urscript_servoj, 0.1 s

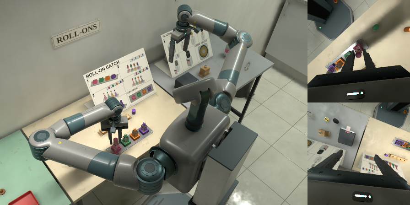R joints 132 75 -105 110 -71 110 -143, 454 -484 1117, 0 -1 -100, 0 100 -1, 128. L joints 90 26 -94 130 -92 87 -116, 424 65 885, 0 0 -100, 64 77 0, 33. Torso joints 649. Base. Camera -239 694 2137, 40 -56 -72, -78 -63 6
servoj([2.3064, 1.3077, -1.8398, 1.9222, -1.2434, 1.9200, -2.4971]) # right
rq_move(0) # right
servoj([1.5723, 0.4621, -1.6349, 2.2692, -1.6117, 1.5175, -2.0302]) # left
rq_move(190) # left
set_torso([0.649])
set_base([0.000, 0.000, 0.0000])

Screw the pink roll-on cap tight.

servoj([2.3073, 1.3070, -1.8390, 1.9214, -1.2424, 1.9215, -2.4971]) # right
servoj([1.5679, 0.4612, -1.6267, 2.2702, -1.6121, 1.5249, -1.3826]) # left
set_base([0.000, 0.000, 0.0002])
